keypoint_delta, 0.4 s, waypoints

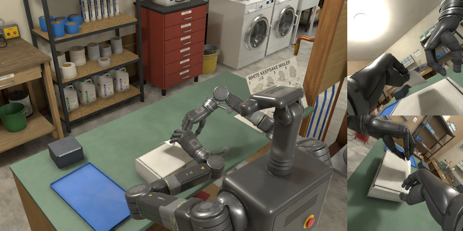R 97 883 1200, -19 98 -10, -87 -21 -45, 16, tips 15 31 124, 21 63 125, 4 63 125, -13 63 122, -27 65 109. L 28 834 1110, -59 47 66, 32 88 -34, 0, tips 14 -40 124, 21 -49 125, 4 -53 124, -12 -48 121, -27 -49 110. Base. Camera 1869, 1 54 84, 100 -1 0

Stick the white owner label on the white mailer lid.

R461497485515501509506503505t500500500i501500500m500499500r500500500l500500500 L502523498500504499500504499t503484494i499508497m500505497r500500500l500500500 B500500500
